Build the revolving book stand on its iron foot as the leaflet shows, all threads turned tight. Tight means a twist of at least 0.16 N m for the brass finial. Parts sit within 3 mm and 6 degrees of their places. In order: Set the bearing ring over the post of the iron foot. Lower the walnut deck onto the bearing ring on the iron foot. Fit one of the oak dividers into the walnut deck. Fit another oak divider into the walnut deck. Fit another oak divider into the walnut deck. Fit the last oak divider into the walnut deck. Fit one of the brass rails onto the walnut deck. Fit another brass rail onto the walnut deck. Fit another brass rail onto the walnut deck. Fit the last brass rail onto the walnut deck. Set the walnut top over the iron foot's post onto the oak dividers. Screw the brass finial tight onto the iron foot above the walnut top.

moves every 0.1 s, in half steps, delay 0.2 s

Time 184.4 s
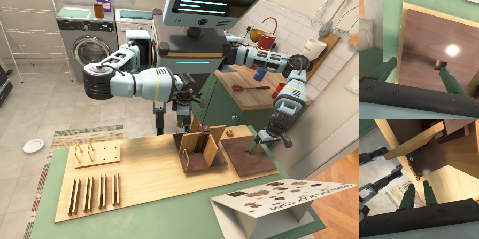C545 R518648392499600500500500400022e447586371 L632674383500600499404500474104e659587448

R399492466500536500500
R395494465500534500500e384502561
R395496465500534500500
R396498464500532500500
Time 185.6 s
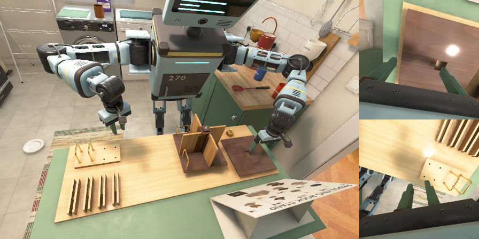C545 R451647370501600501431501428028e389593412 L632674383500600499404500474104e659587448

R410520470499538501500
R423522474499538501500
R441526479500538500500
R461528485500536500500
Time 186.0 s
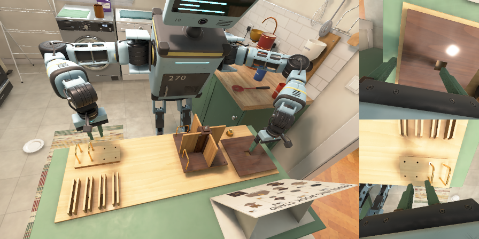C545 R431651364500600501413501450028e384596423 L632674383500600499404500474104e659587448

R479532492499528501500
R492534497499516501500
R497522500500508500500
hold
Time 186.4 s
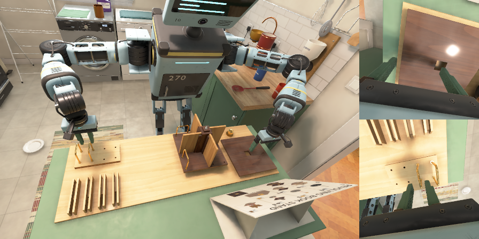C545 R423658361500600501404500472028e383596426 L632674383500600499404500474104e659587448

hold
R500518500500498500492
R500534500
R501534499
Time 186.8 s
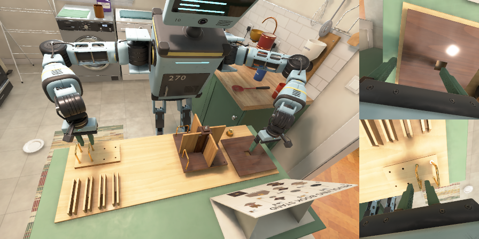C545 R423660361500600501403501474027e383596425 L632674383500600499404500474104e659587448

R501524499
hold
hold
R500500500
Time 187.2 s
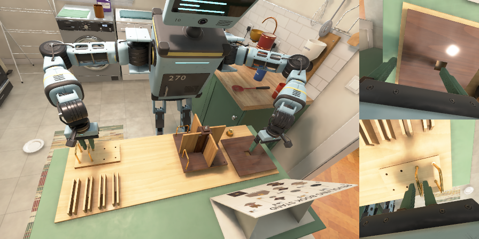C545 R423667361500600501404501474020e384597424 L632674383500600499404500474104e659587448

R500500500500500500480
hold
hold
hold
R500486500
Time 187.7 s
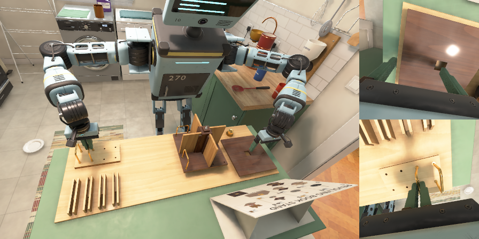C545 R423667361500600501404501474005e384597424 L632674383500600499404500474104e659587448

R501462501
R521444505
R555440514
R584446522499500501500
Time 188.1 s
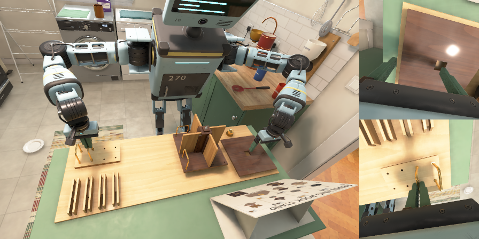C545 R423663361500600501404501473005e384597425 L632674383500600499404500474104e659587448

R597458526
R603470529
R602476532
R602482535501500499500e534490437
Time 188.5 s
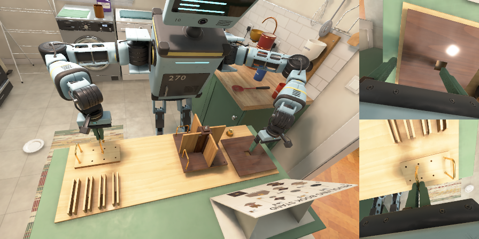C545 R439651365499600500404499474005e386596420 L632674383500600499404500474104e659587448

R602484538e541484433
R601486539e547484430
R599488543
R598490548
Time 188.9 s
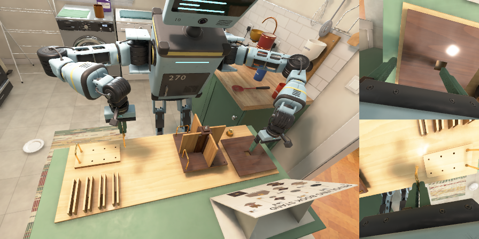C545 R462647372499600500404499474005e393593406 L632673383500600499404500474104e658586448

R596490552
R595492556e578482431
R592494559
R589496562501502499500
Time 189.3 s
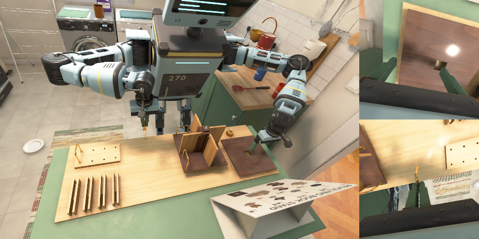C545 R483645382499600500404499474005e407591390 L632674383500600499404500474104e659587448

R588498566
R586496567501500499500e612488452
R585498569e621484462
R588498566e624484470
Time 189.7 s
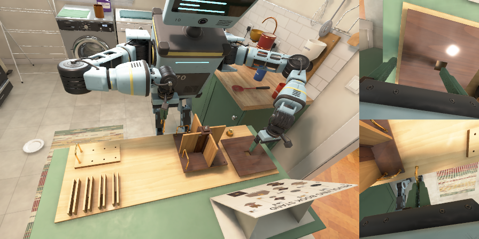C545 R503644396499600500403499474005e429588376 L632674383500600500404500474104e658586448

R589500562
R595502550
R601504536
R603506515
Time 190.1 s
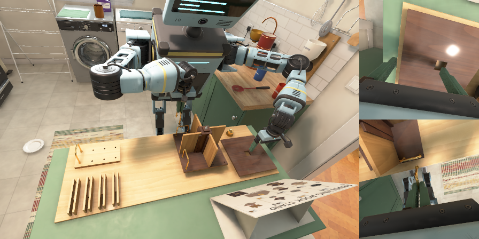C545 R519643408499600500403499474005e457585370 L632674383500600499404500474104e658586448

R604508490
R600510466
R595512449e555508514
R588518436e546510514
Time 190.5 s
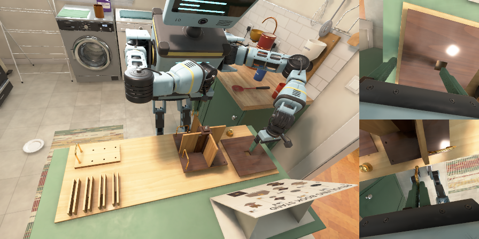C545 R544645414499600500403499474005e481586371 L632674383500600499404500474104e658586448

R582526430
R559532443
R528532468
R505524487
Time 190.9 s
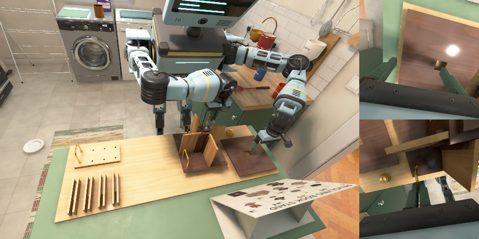C545 R564649402499600501403499474005e493589375 L632674383500600499404500474104e658586448

hold
R499502499
hold
hold
